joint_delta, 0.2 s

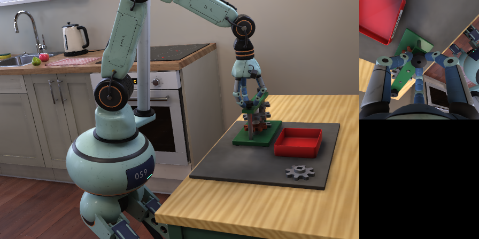R joints -31 9 106 -7 55 -161, 367 219 170, -1 0 -100, -97 -26 0, 29, tips 0 -23 146, 19 12 146, -20 11 147. Torso joints 161. Base. Camera 1054 -973 587, -61 73 -31, 79 60 -12

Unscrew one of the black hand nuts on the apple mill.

R500501499500501435485t500512495i486489492m515491493 B500500500
